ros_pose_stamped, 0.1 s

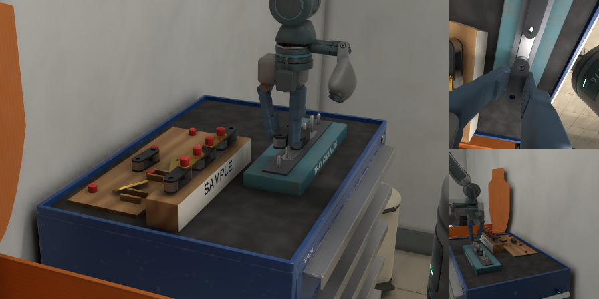R 447 -23 86, -1 1 -100, -100 9 1, 21. Base. Camera 177 1174 558, 29 -88 -38, -95 -32 1
pose: {position: {x: 0.4469, y: -0.0233, z: 0.0863}, orientation: {x: 0.676, y: -0.737, z: -0.005, w: 0.001}}
gripper: {position: 0.0207}
base: {forward: 0.0000, left: 0.0000, turn_left: 0.000}

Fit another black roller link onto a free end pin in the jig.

pose: {position: {x: 0.4470, y: -0.0232, z: 0.0822}, orientation: {x: 0.676, y: -0.737, z: -0.004, w: 0.001}}
gripper: {position: 0.0000}
